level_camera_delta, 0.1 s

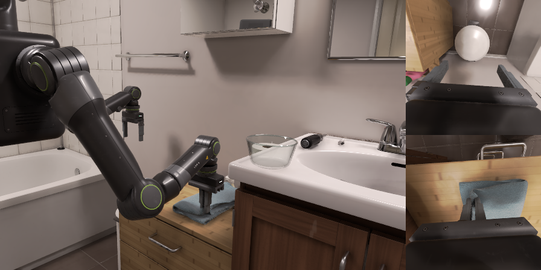R 19 442 914, 0 100 0, -78 0 62, 7. L -329 324 1426, 0 100 0, -77 0 64, 110. Camera 479, 1 21 98, 100 -3 0

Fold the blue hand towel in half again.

R501501497500499500519 L500500500500500500500
